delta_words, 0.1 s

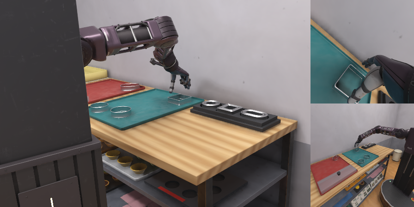R 88 363 1406, 0 100 0, 77 0 64, 81, tips 13 -10 103, 20 89 104, 5 90 105, -8 33 55, -18 33 50. Base. Camera 428, -2 29 96, 100 5 0

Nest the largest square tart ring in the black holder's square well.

R right 1 down 20t500500500i500500500m500501500r500500500l500500500 B500500500
